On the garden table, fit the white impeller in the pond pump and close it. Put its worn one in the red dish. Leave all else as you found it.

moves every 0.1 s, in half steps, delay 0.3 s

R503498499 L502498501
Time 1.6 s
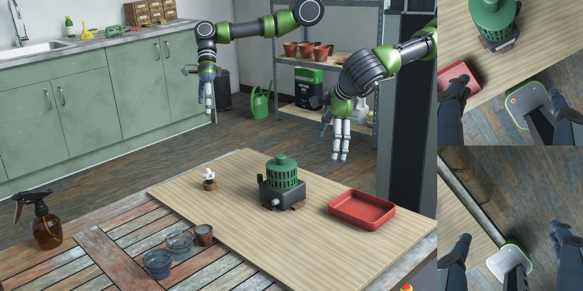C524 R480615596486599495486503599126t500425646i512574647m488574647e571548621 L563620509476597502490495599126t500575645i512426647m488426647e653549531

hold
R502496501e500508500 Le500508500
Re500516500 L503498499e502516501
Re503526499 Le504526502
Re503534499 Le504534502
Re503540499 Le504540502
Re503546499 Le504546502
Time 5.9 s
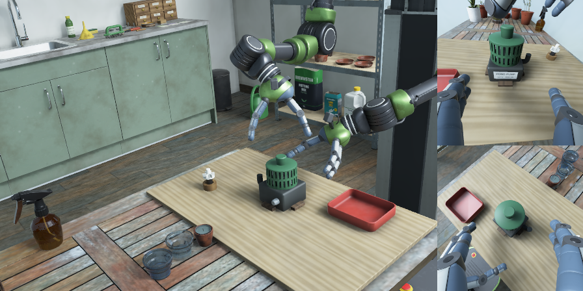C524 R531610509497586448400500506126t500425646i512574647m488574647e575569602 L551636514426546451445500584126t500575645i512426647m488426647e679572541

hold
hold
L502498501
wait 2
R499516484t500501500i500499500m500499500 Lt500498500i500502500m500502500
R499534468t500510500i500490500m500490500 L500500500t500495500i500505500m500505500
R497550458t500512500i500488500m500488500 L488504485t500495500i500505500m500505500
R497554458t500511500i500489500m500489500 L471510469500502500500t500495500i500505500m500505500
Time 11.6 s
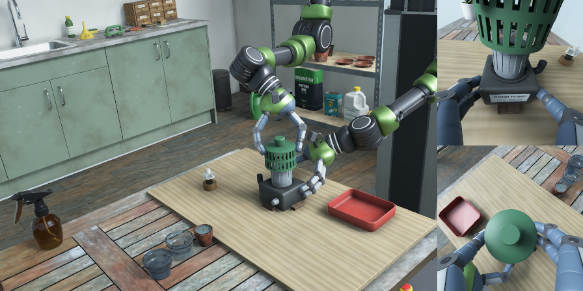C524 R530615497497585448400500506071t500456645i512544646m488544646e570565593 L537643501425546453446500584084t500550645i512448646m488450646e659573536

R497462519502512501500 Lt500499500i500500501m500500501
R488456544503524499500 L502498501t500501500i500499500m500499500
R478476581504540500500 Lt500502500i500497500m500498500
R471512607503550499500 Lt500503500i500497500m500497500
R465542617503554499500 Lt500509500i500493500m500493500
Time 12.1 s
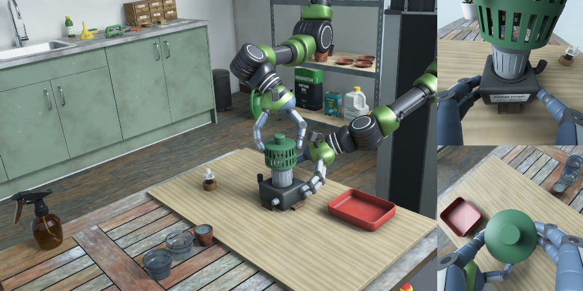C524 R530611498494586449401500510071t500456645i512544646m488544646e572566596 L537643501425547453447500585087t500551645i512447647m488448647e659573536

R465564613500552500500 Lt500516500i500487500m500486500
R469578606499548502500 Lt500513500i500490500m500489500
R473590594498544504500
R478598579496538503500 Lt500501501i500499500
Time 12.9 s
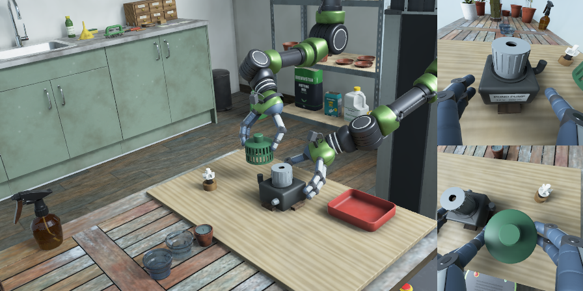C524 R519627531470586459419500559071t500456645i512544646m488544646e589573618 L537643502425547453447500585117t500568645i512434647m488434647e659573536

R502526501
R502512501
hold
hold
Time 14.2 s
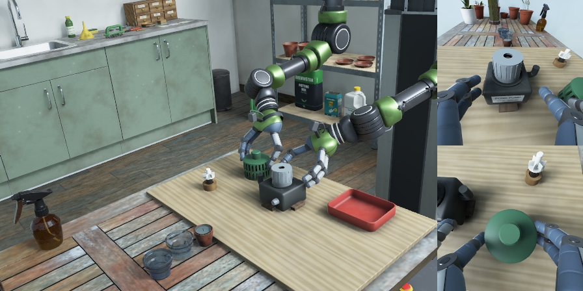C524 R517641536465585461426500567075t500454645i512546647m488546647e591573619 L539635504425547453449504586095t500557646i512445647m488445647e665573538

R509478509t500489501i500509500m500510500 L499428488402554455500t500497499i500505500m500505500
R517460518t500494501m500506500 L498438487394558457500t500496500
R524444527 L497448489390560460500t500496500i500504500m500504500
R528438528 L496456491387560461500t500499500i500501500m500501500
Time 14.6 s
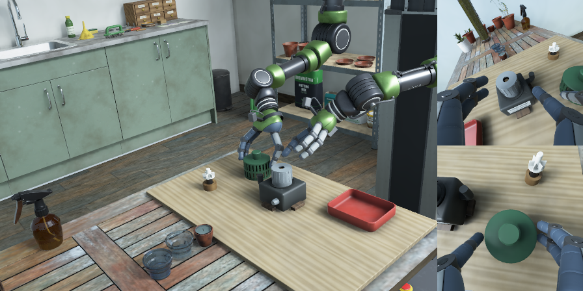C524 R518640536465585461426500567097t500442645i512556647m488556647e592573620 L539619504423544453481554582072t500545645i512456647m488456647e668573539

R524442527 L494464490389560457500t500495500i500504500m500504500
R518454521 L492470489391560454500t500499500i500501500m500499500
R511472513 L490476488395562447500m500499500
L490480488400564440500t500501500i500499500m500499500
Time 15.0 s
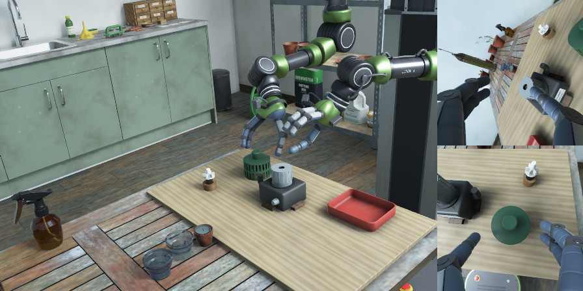C524 R522630540465585461426500567100t500441646i512558647m488558647e598573624 L538610502416533458522593528066t500542645i512459647m488459647e666573538

L490482485409566433500
L491486486416570428500t500501500
L489490487425576424500
L488494489437582419500
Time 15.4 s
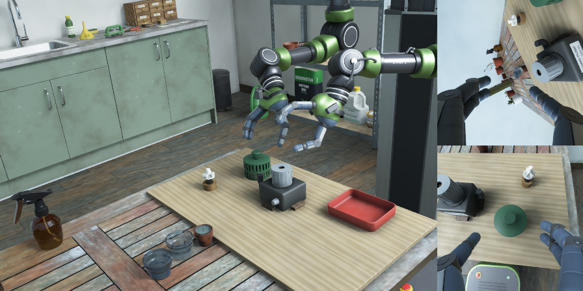C524 R523626542465585461426500567100t500441646i512558647m488558647e599573626 L537607500413538468548581465065t500541646i512460647m488459647e663573538

L486498488446588417500
L486502488458592417500
L485510485467598417500
L484516487478602418500
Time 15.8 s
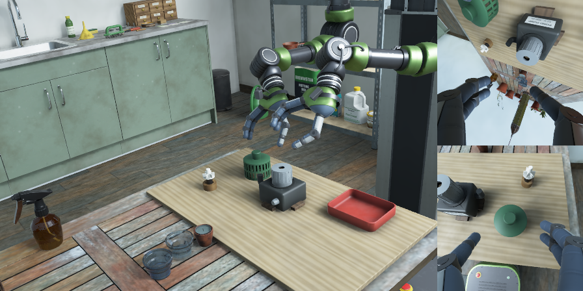C524 R523626542465585461426500567100t500441646i512558647m488558647e600573626 L534606498430570487540524412065t500542646i512459647m488459647e651572536

L483526489488608421500
L483538489495610427500
L485556490504610437500
L487570491509602448500
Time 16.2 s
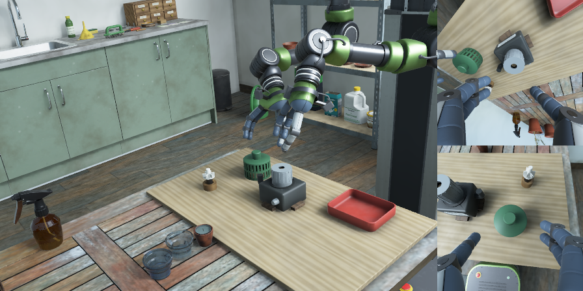C524 R523626542465585461426500567100t500441646i512558647m488558647e600573626 L531610497471595506485502401065t500542646i512459647m488459647e634567531

L494572494510576464500
L499566497508548481500
L503554499504522493500
R504498502 L503540499501508498500
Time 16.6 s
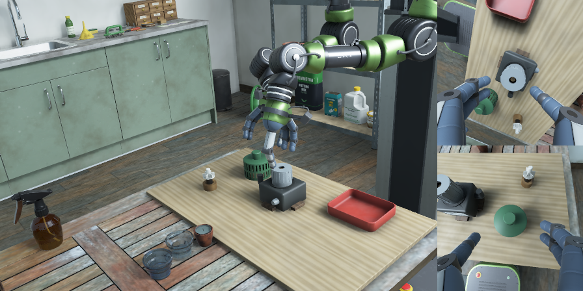C524 R523627542465585461426500567100t500441646i512558647m488558647e600573626 L529621495512598515434519427065t500542646i512459647m488459647e617558524

L504522502
L502510501
hold
hold
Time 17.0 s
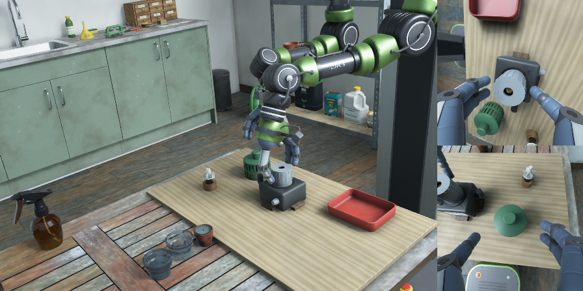C524 R523626542465585461426500567100t500441646i512558647m488558647e600573626 L530629495517597515428523434065t500542646i512459647m488459647e614556523

hold
hold
hold
R503498499 L504496500
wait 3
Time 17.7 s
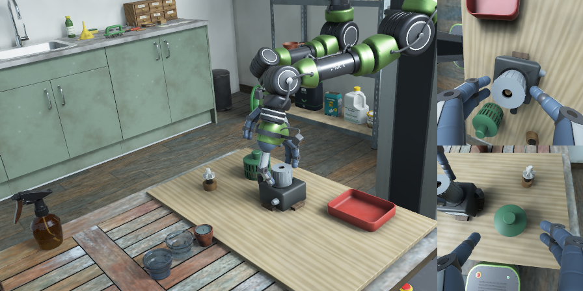C524 R523626542465585461426500567100t500441646i512558647m488558647e600573626 L529630495517597515428523434065t500542646i512459647m488459647e614555523

R480500487500508496500t500505500i500495500m500495500 Lt500495500i500505500m500505500
R453504473499518488500t500511500i500489500m500489500
R427506459496538478500i500489500m500489500 Lt500495500i500505500m500505500
R412508453495554468500t500511500i500489500m500489500 Lt500495500i500505500m500505500
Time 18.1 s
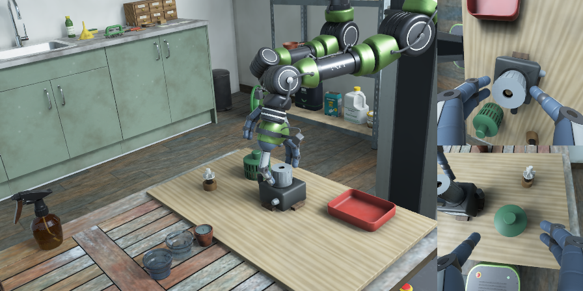C524 R523627541466586461426501568098t500441646i512557647m488557647e599573625 L530630495517597515428523434064t500541646i512460647m488460647e615556523

R410506452497564462500t500511500i500489500m500489500 Lt500495500i500505500m500505500
R416504453504566459500t500511500i500488500m500489500 Lt500495500i500505500m500505500
R424502455511566458500t500511500i500489500m500489500 Lt500495500i500505500m500505500
R428502457518564457500t500508499i500493499m500493499 Lt500499500i500505500m500501500
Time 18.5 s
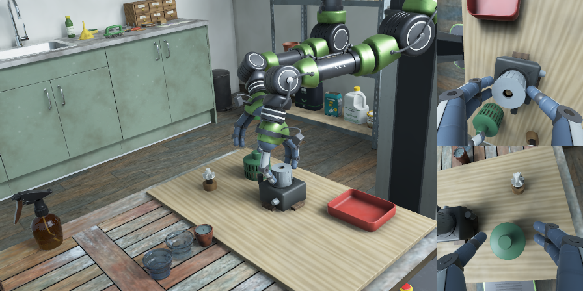C524 R508628534471591469450513585072t500455646i512544647m488544647e586572616 L530630495517597515428523434052t500535646i512466647m488466647e615556523

R424504455524562459500t500502500i500497500m500497500 Lt500493499i500505499m500505499
R420504455528558460500t500508498i500494499m500494499 Lt500479494i500515496m500516496
R428502460524544472500t500518496i500486498m500486498 Lt500467487i500524492m500525492
R443500467516530483500t500501500i500500501m500499500 Lt500465485i500527491m500527491
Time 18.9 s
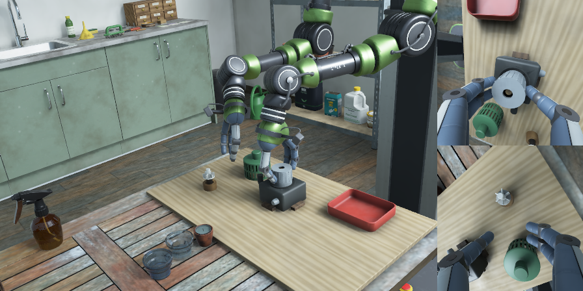C524 R494630526487598487490512599051t500465645i512534646m488534646e569567603 L530630495517597515428522434048t500533646i512469647m488468647e615556523

R469500481508516493500i500504501 Lt500465485i500528491m500528491
Rt500490502m500507501 L504496502500498500500m500529491
R500496500 L504496502500482500500t500467486i500529490
L504498500500462500500
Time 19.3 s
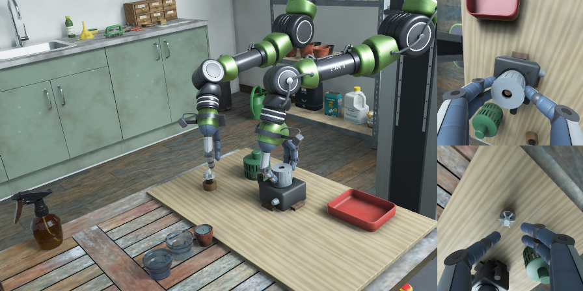C524 R483631520500600500513500599041t500471645i512529647m488529646e553557590 L529630495517597515428522434044t500530644i512470647m488469646e615556523

L503498499500446500500
L504498500500436500500
L507498499500418500500
L507498499500398500500
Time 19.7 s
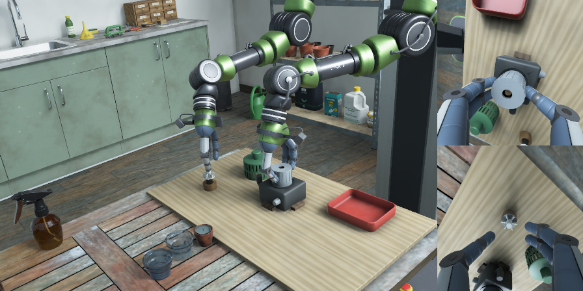C524 R483631520500600500514500599049t500466645i512533647m488533646e553557590 L530630495514597518441522422043t500530644i512470646m488469646e614556523

L506498501500380500500
L508496502500372500500
L508496502500368500500
L507496504501366498500
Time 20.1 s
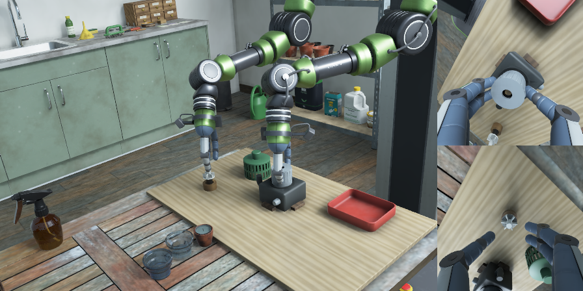C524 R483631520500600500514500599049t500466645i512533647m488533646e553557590 L530630495503597522484523404043t500530644i512470646m488469646e613555523

L507496504501366498500
L505496503500366500500
L504496505500366500500
L504496505500366500500
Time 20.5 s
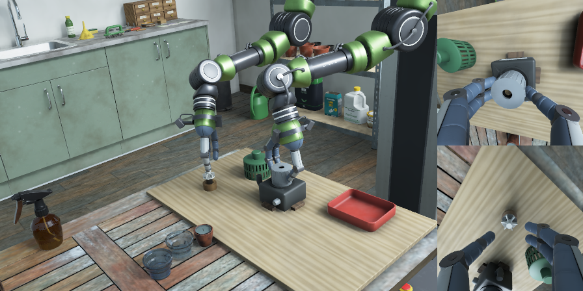C524 R483631520500600500514500599049t500466645i512533647m488533646e553557590 L530630495486597518558523422043t500530644i512470646m488469646e610552522

L503496504500368500500
L503496504500368500500
L501496503500366500500
L501496503500366500500
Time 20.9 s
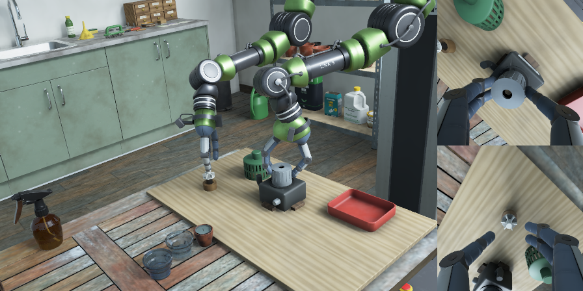C524 R483631520500600500514500599049t500466645i512533647m488533646e553557590 L531630496477597500597523499043t500530644i512470646m488469646e607549520

L499496502502366501500
L499498502502366501500
L499498502499366502500
L498496499499366502500
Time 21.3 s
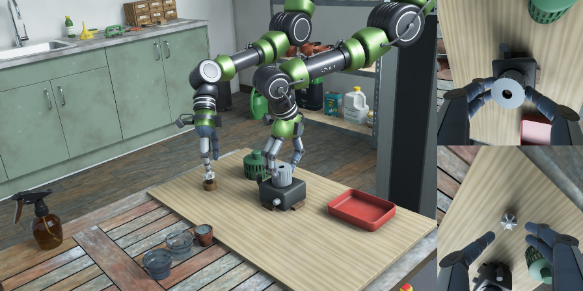C524 R483631520500600500514500599049t500466645i512533647m488533646e553557590 L530630496485597483568523570043t500530644i512470646m488469646e607549519

L498496499499366502500
L499498497499364502500
L499498497499364502500
L500498496499366502500
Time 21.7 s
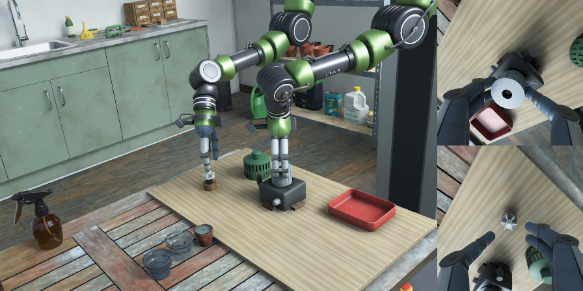C524 R483631520500600500514500599049t500466645i512533647m488533646e553557590 L530629496502597477496523597043t500530644i512470646m488469646e610551519

L502498496499366502500
L503498495497366501500
L503498495497372501500
L503498495496386503500
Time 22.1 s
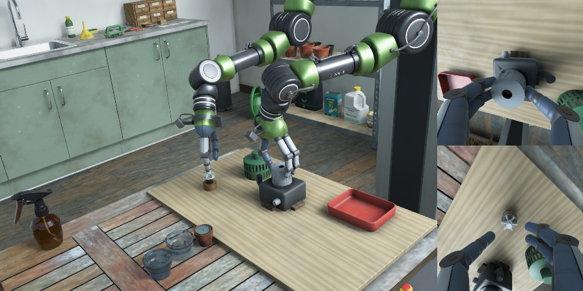C524 R483631520500600500514500599049t500466645i512533647m488533646e553557590 L529629496518597486426523563043t500530644i512470646m488469646e613554520

L504498497496424503500
L503498499497462501500
hold
hold
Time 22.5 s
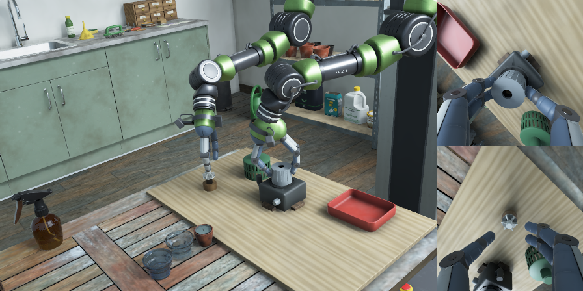C524 R483631520500600500514500599049t500466645i512533647m488533646e553557590 L529629495522597501403522502043t500530644i512470646m488469646e616556522

hold
hold
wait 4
L504498502498502499500t500482495i500515496m500515496
L504498502498506499500t500501500i500501500m500501500
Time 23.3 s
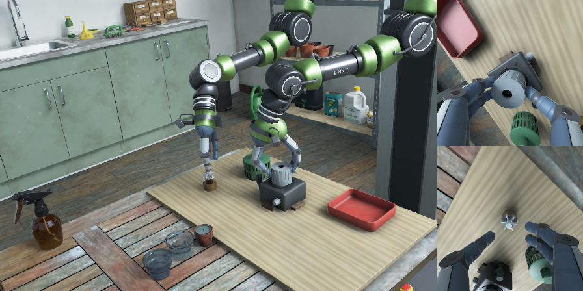C524 R483631520500600500514500599049t500466645i512533647m488533646e553557590 L529629495522597502403522496043t500530644i512470646m488469646e615556522

Lt500501500i500499500m500499500
Lt500502500i500497500m500497500
R503498504 Lt500502500i500496500m500496500
L503500499497508501500t500504500i500495500m500495500
L504498500497534501500t500505501
L504498502500568500500t500503501m500498500
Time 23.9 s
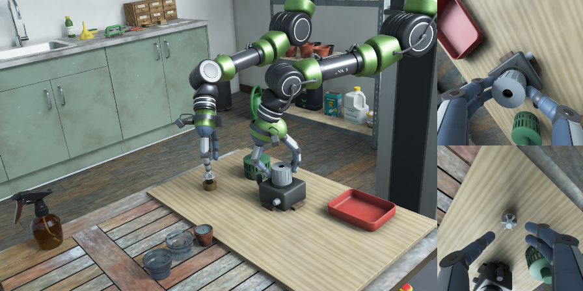C524 R483631520500600500514500599049t500466645i512533647m488533646e553557590 L529629496523597501403523498049t500534645i512467647m488467647e615556522

L504498502500598500500
L503498504500616500500
L504498505502624501500
L505498503502628501500
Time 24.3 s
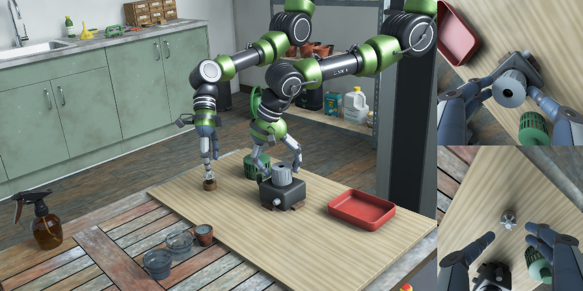C524 R483631521500600500514500599049t500466645i512533647m488533646e553557590 L530629496522597495405523523058t500538645i512463647m488463647e615556521

L505498503502628501500
L505498503502628501500
L506498501502628501500
L506498501502628501500
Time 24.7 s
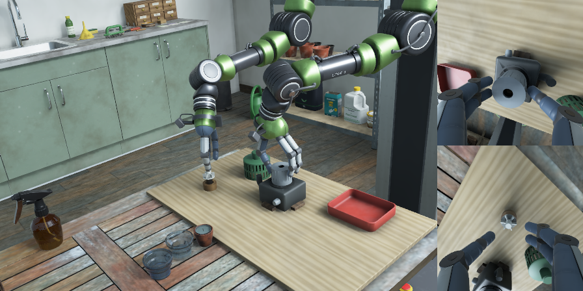C524 R483631521500600500514500599049t500466645i512533647m488533646e553557590 L530629496513597481447523582057t500538646i512463647m488463647e612554520

L507498499500628500500
L505496498500628500500
L507498499501628498500
L507498499501628498500
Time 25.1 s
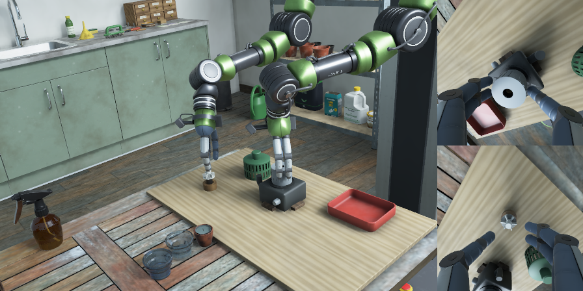C524 R483631521500600500514500599049t500466645i512533647m488533646e553557590 L530629496495597478520523595057t500538646i512463647m488463647e609551519

L505498498501628498500
L504498497500628500500
L504498497500628500500
L504498497500628500500
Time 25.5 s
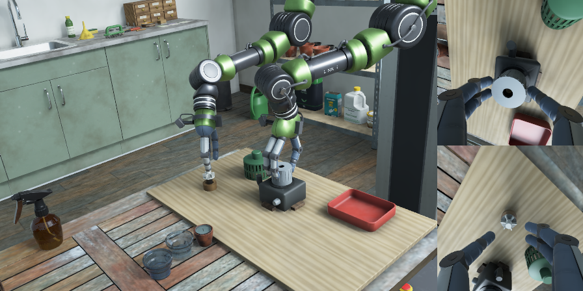C524 R483631521500600500514500599049t500466645i512533647m488533646e553557590 L530629495481597487582523553057t500538646i512463647m488463647e607549519

L504498497501628498500
L502498496498626499500
L501498498498620499500
L501498498498608499500
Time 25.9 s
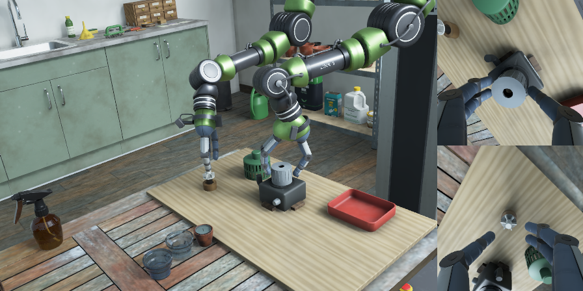C524 R483631521500600500514500599049t500466645i512533647m488533646e553557590 L530629495477597503597523489057t500538646i512463647m488463647e607549520

R503496499 L503498499500574500500
hold
L504498502500512500500
hold
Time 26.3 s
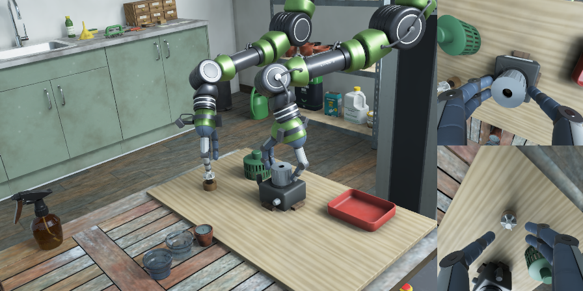C524 R483631521500600500514500599049t500466645i512533647m488533646e553557590 L530629495485597517565522427057t500538646i512463647m488463647e608551522

hold
Lt500496500i500504500m500504500
Lt500495500i500505500m500505500
Lt500495500i500505500m500505500
